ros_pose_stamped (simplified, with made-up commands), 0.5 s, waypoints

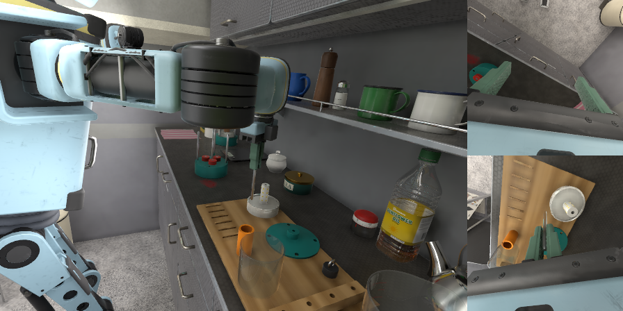R 418 -398 174, 0 0 -100, 98 21 0, 7. L 309 179 288, 0 0 -100, 0 100 0, 110. Base. Camera -44 -810 402, 64 70 -32, 75 -66 8
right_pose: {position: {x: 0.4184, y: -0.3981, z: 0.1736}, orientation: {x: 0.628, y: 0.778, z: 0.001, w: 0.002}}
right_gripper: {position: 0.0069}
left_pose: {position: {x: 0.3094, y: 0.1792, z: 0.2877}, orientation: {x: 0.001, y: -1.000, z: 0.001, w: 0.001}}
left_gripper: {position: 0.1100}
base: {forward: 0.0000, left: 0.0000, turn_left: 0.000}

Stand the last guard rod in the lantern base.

right_pose: {position: {x: 0.4626, y: -0.2073, z: 0.1837}, orientation: {x: 0.690, y: 0.724, z: -0.001, w: -0.001}}
right_gripper: {position: 0.0000}
left_pose: {position: {x: 0.3095, y: 0.1794, z: 0.2878}, orientation: {x: 0.001, y: -1.000, z: 0.001, w: 0.000}}
base: {forward: 0.0001, left: 0.0000, turn_left: 0.000}
